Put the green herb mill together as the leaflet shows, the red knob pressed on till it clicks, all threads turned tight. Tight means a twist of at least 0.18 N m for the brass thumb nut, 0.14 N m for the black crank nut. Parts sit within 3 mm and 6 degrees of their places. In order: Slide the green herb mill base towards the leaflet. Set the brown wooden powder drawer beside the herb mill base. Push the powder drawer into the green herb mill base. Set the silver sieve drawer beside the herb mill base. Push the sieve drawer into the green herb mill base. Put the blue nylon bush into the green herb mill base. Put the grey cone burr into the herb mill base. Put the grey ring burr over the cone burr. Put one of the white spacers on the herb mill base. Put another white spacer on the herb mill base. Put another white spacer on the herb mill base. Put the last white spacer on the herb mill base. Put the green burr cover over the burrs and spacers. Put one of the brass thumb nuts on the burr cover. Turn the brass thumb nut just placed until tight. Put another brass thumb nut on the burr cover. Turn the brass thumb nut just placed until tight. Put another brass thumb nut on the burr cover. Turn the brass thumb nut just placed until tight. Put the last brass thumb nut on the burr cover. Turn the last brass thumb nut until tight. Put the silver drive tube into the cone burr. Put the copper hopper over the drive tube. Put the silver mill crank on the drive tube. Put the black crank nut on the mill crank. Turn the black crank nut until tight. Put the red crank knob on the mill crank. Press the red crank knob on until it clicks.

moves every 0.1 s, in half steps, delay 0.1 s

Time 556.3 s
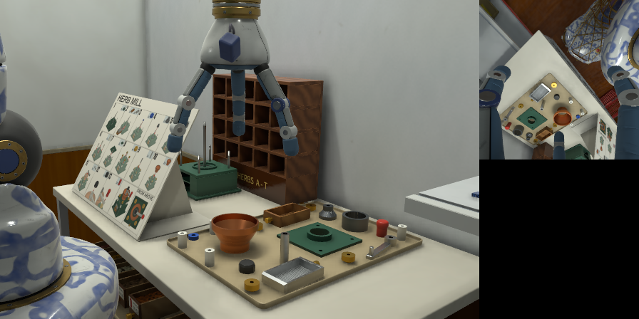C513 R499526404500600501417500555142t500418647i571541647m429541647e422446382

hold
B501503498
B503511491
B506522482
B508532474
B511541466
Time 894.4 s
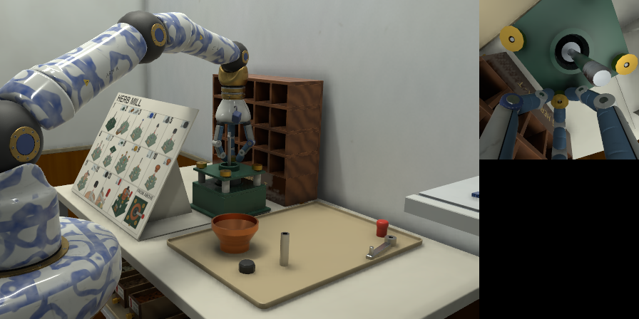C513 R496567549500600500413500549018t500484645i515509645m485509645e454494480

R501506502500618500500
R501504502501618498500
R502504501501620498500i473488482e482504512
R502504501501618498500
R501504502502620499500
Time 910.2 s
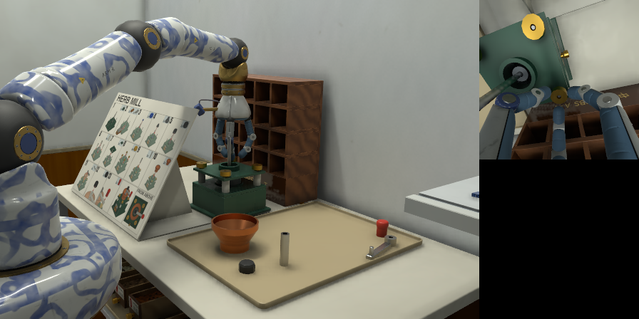C513 R496565549500600497504503600028t500478646i519511646m480511646e451498483

R500500500499386504500
R498500499499386504500
R501498498501386504500
R500502500501386504500
R500506500503384503500
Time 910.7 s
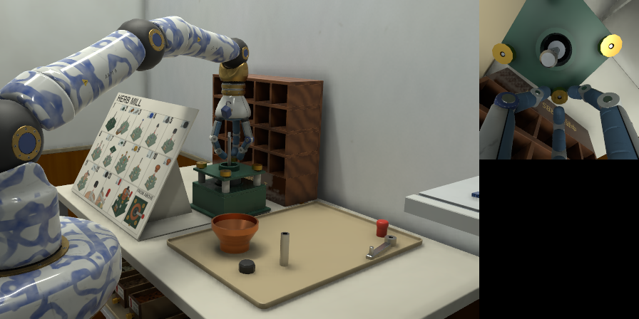C513 R496565549500600497417501555029t500477646i520511646m480511646e453498482

R500508500503384503500
R501508498504392501500
R500506500504432501500
R498502499
R500500500500496500500
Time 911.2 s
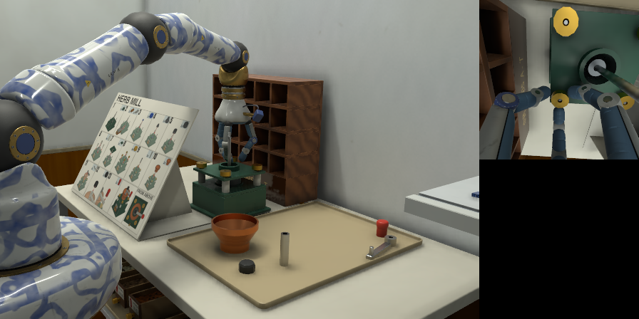C513 R496567549499600500403500477029t500477646i520511646m480511646e455495479

hold
hold
R499498498500506500500t500502500i498499500m501500500
R501496498500516500500t500504500i496498500m503499500
R500496500500540500500t500504500
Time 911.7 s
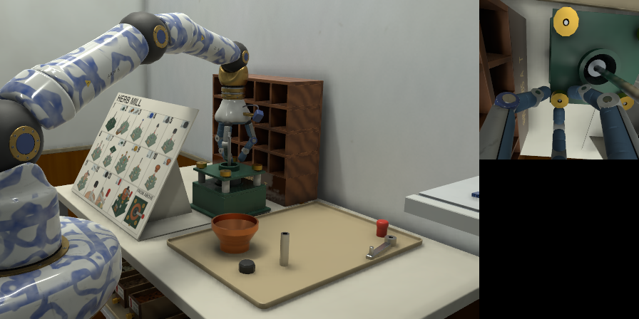C513 R496567549500600500402500479028t500478646i519511646m481511646e455495479

R500500500500566500500t500504500i496498500m503498500e488504507
R500500500501590498500t500501500i499500500m500499500
R498500499501604498500t500506497i490495495m508495496
R500498500501612498500t500513494i482490490m516490491
R500498500502614501500t500517491i477488486m521488487
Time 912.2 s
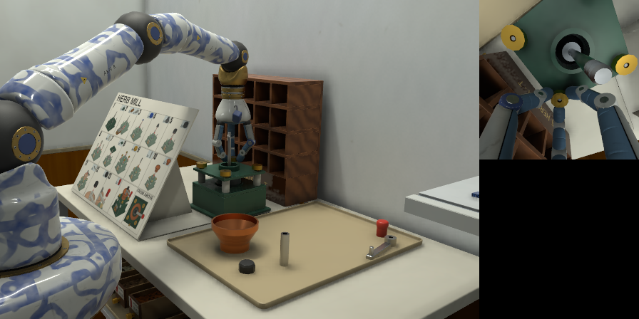C513 R496566549500600500412500548021t500482646i517509646m484509646e452495481

R500498500502614501500
R500498500500614500500m519489489
R500498500501614498500
R499498502501614498500
R500498500501612498500i478490487m518489489
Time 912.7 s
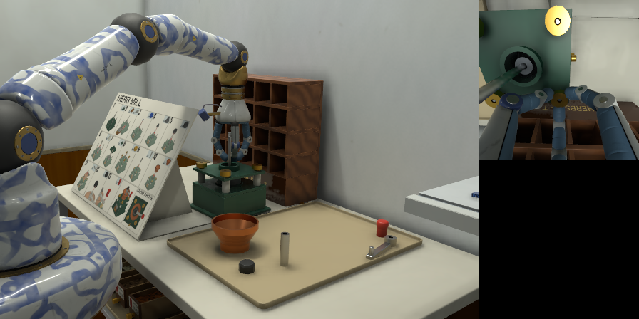C513 R496567549500600500496500600019t500483646i516508646m485509645e450495482

R500498500500614500500e487510511
R500498500502614499500
R499498502502614499500
R500498500501614498500
R502498501500616500500
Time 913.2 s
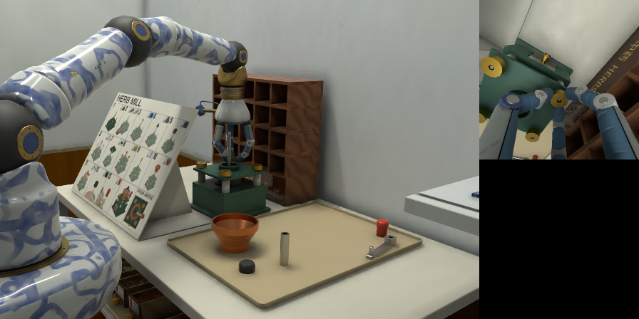C513 R496567549500600500583500556019t500483646i515509646m484508645e446496484

R502498501500614500500
R502498501501614498500
R500498500501614498500
R500498500502608499500
R500498500501568498500i480488488m520490488
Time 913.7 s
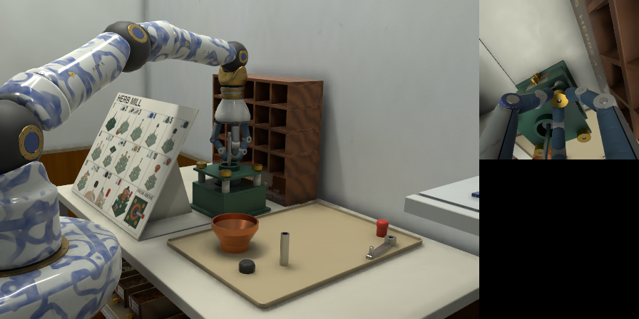C513 R496567549500600499591500458019t500483646i515509646m484508646e445499486

R500496500501526498500
R502498501500504500500t500513493i483490489m517492490
Rt500511495i485492492m515493492
Rt500513494i483490490m517491491
Rt500511495i486492492m514493492
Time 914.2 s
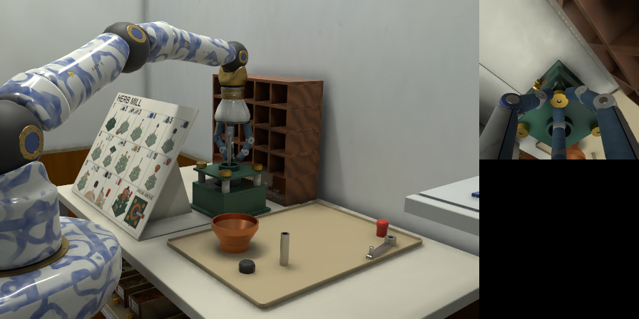C513 R496567549500600500580500441019t500483646i515509646m484509646e445499486

R501498498500494500500t500504499i495497498m505497498
R501498498500486500500t500499500i501500500m499500500
R500496500500464500500t500499500i501501500m499501500
R500496500498440499500t500498500i501501500m499501500e502502501
R500494500498414501500t500499499
R500492500495396503500m500501499
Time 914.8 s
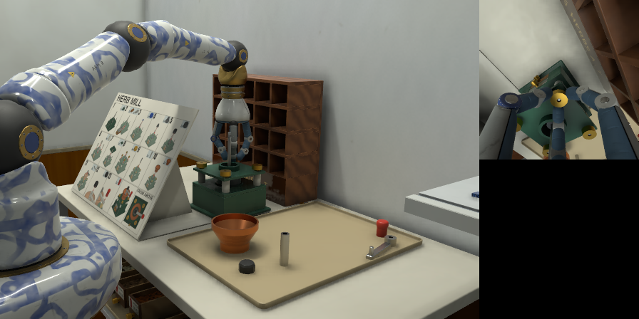C513 R496566549500600499593499462024t500480646i517510646m482509646e445499486

R502490501495388505500
R500492500497386505500i501500500m500501500
R500496500498384506500t500498501i502501500m499501501
R501498498499386504500
R500500500499386504500t500498501m499501501
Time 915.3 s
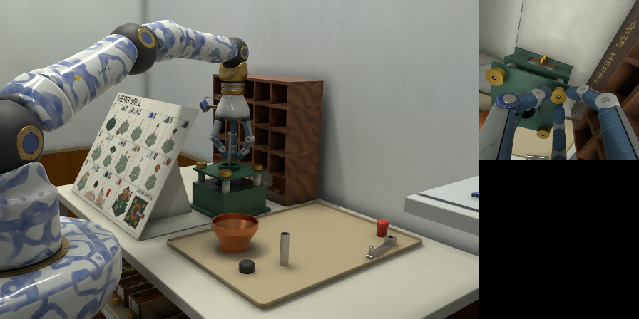C513 R496564549500600497583502556026t500479646i518511646m481511646e449500484

R498500499499386504500e501496498
R500500500500386506500i501500500
R500500500500384506500
R501500498499384504500
R498498499499386504500
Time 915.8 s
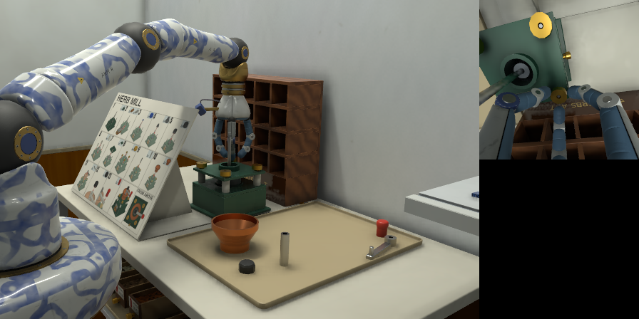C513 R496565549499600497494503600029t500478646i520511646m480512647e451499483

R500498500499386504500
R502502501501386504500
R500504500501386504500
R499506498503386505500e500488494
R501508498503386503500
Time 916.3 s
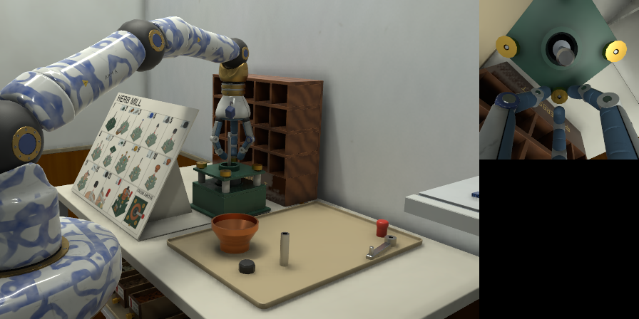C513 R496565549500600497411501546029t500478646i520511646m480512647e453498482

R500508500506392502500
R500506500504432501500
R500502500502472501500
hold
R501498498
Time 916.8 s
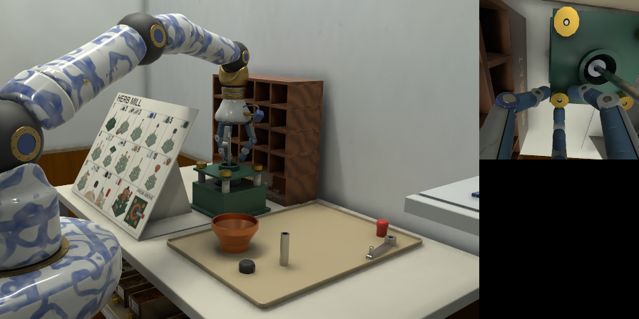C513 R496567549499600500403499476029t500478646i520511646m480512647e454495480

R501498498
R500498500500502500500t500502500i498499500m503498500
R500498500500506500500t500505500i496498500m504497500
R500500500500516500500i496498500m504497500
R500500500501540498500t500501500i499500500m501499500
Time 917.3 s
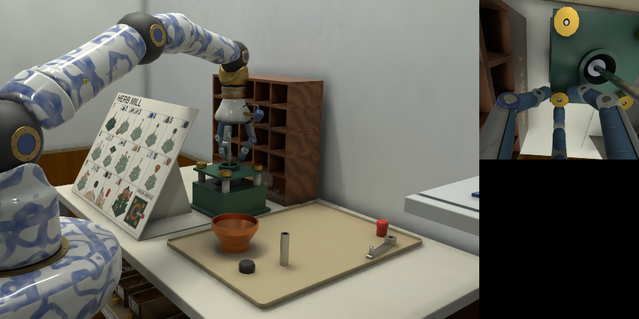C513 R496566549499600500403499478025t500480646i519510647m482510647e454495480

R500500500501564498500t500506497i491495495m510495495
R498498499500588500500t500513493i482490490m518490489
R498498499500604500500t500516491i478488486m522487486
R498498499500612500500m520487487
R498498499500614500500i479490487
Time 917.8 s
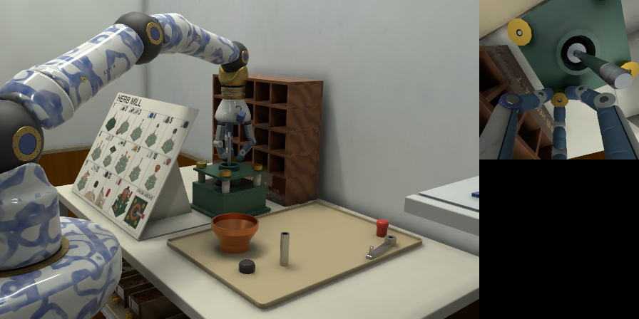C513 R496567549500600500408500539019t500483645i517508646m486509646e452495481

R500496500500614500500i479491488
R500496500501614498500e483504508
R498496499501614498500
R498496499501614498500
R500498500502614499500
